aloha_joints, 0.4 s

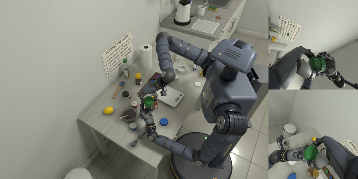R joints 112 19 -93 116 75 -93 103, 457 2 1080, 0 0 -100, 99 -11 0, 49, tips 13 15 124, 24 79 126, 7 79 125, -10 43 56, -22 42 51. L joints 12 7 -28 85 158 -61 24, 461 3 1044, -28 -24 93, -67 75 -1, 42, tips 16 -16 124, 23 -73 125, 6 -73 125, -10 -43 55, -22 -42 51. Torso joints 678. Base. Camera 441 720 1957, 9 -67 -73, -100 -6 -7
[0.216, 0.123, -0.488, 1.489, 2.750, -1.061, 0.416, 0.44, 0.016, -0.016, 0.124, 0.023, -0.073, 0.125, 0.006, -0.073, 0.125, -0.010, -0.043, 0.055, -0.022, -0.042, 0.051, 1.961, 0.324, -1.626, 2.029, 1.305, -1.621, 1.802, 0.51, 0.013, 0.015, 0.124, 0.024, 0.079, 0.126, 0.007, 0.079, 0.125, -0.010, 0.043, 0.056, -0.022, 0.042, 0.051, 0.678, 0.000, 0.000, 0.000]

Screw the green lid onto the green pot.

[0.215, 0.124, -0.488, 1.493, 2.748, -1.056, 0.415, 0.28, 0.017, -0.051, 0.114, 0.022, -0.055, 0.121, 0.006, -0.056, 0.119, -0.010, -0.043, 0.055, -0.022, -0.042, 0.050, 2.129, 0.040, -1.834, 1.710, 1.719, -1.816, 2.471, 0.36, 0.020, 0.050, 0.114, 0.022, 0.060, 0.122, 0.006, 0.061, 0.120, -0.011, 0.042, 0.056, -0.022, 0.042, 0.051, 0.677, 0.000, 0.000, 0.000]
